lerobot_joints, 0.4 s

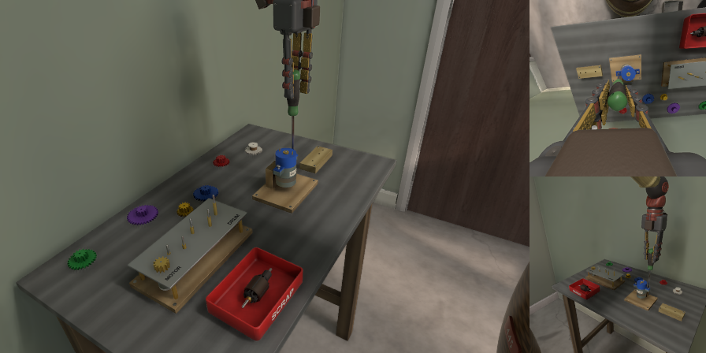R joints 32 28 24 68 0 60 167, 616 -363 262, 0 0 -100, 32 95 0, 32. Torso joints 260. Camera 440 419 550, 26 -80 -55, -96 -29 -3
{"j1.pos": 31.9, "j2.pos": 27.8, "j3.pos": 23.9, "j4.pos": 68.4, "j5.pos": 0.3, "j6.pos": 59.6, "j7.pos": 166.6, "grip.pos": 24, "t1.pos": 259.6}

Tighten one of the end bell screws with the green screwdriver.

{"j1.pos": 31.9, "j2.pos": 27.5, "j3.pos": 23.7, "j4.pos": 68.5, "j5.pos": 0.3, "j6.pos": 60.2, "j7.pos": 154.6, "grip.pos": 0, "t1.pos": 259.6}
